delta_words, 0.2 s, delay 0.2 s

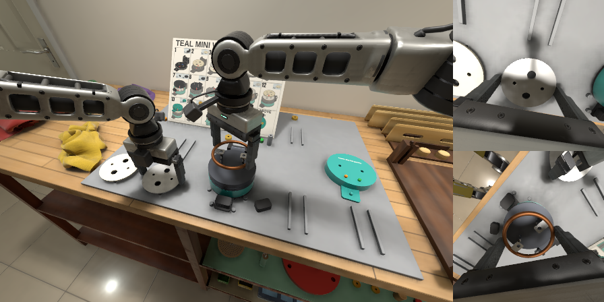R 14 287 316, 1 100 0, -69 0 72, 100. L -177 376 321, 0 100 0, 96 0 -28, 110. Base. Head 1 42. Camera 405, 0 67 74, 100 0 0

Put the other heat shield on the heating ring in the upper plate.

R down 9 near 1 tipaway 0 close 4 L right 0 B500500500
